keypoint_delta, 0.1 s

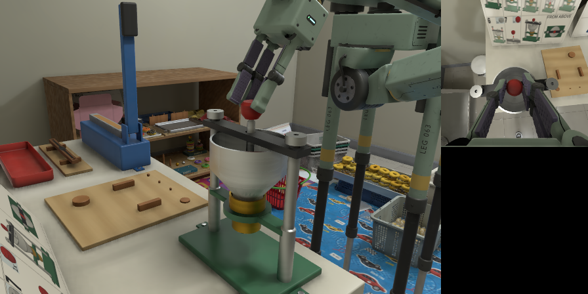R 47 92 507, -43 86 -29, -53 2 85, 30. Camera 1158, 0 31 95, 100 -1 0

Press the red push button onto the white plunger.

R500505500493500511507500489
